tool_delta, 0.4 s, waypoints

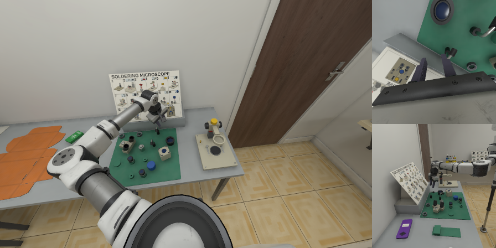R -153 549 553, 8 96 25, -64 24 -73, 36. Base. Camera 677, 0 72 70, 100 0 0

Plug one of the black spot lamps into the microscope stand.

R474516503492493562500 B500500500
